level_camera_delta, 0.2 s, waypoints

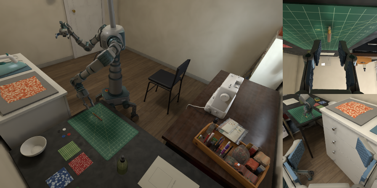R -722 546 1488, 21 21 -96, -98 0 -21, 96. L -316 831 856, 54 71 -45, 64 0 77, 34. Base. Camera 864, 6 62 79, 99 -10 0

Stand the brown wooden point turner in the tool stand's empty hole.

R500500500500500500500 L516510485500499500499 B500500500
